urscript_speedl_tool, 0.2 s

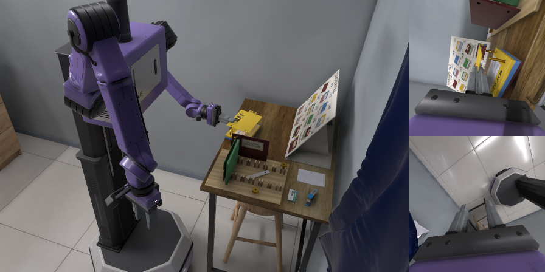R -155 790 644, 0 100 0, -76 0 64, 40. L 141 916 1318, 87 1 -50, -2 100 -2, 1. Base. Camera 992, 1 61 80, 100 -1 0

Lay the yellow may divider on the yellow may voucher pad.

speedl(in_tool([0.000, 0.000, 0.000, 0.00, 0.00, 0.00]), a=5) # right
rq_move(146) # right
speedl(in_tool([0.001, 0.025, 0.000, 0.00, 0.00, 0.00]), a=5) # left
rq_move(255) # left
set_base([0.000, 0.000, 0.00])
